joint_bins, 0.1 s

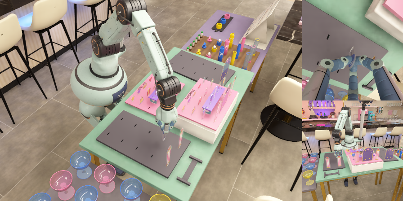R joints 27 26 94 6 51 -29, 449 -235 81, 0 0 -100, 100 -2 0, 0, tips 0 -9 146, 6 5 144, -4 4 145. Torso joints 190. Base. Camera 779 -956 1019, -35 63 -69, 87 50 1

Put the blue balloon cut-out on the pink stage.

128 125 129 128 130 128 66 128 128 128 128 128 128 128 128 128 128 128 128 128
